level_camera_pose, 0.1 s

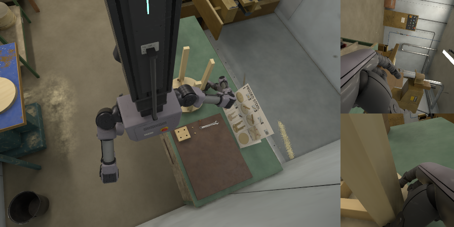R 347 1499 900, -69 71 -16, -16 7 98, 43, tips 15 6 126, 24 86 126, 5 44 71, -11 40 64, -27 37 57. L -249 1232 643, 49 -61 62, 45 -43 -78, 40, tips 15 -9 125, 24 -84 126, 5 -43 74, -11 -40 66, -27 -37 59. Base. Camera 2409, 5 92 40, 100 -5 0
R587875475431571484484507598043t500500500i500500500m500500500r500500500l500500500 L438808411549439562545457422040t500500500i500500500m500500500r500500500l500500500 B500500500

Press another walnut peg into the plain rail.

R587875474431571484484507598000t502534494i497464492m500500497r500500497l500500498 Lr500500499
